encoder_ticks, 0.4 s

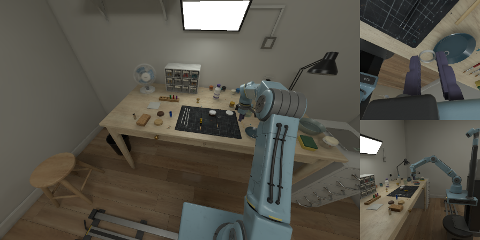R joints 6 43 2 73 -31 80 -74, 657 -74 116, -8 -9 -99, 76 -65 0, 21. Torso joints 394. Base. Camera 22 199 628, 73 14 -67, 19 -98 0
2121,2539,2074,2877,1699,2964,1207,21,394,0,0,2048

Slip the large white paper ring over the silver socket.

2121,2539,2073,2878,1699,2963,1207,16,394,0,94,2049
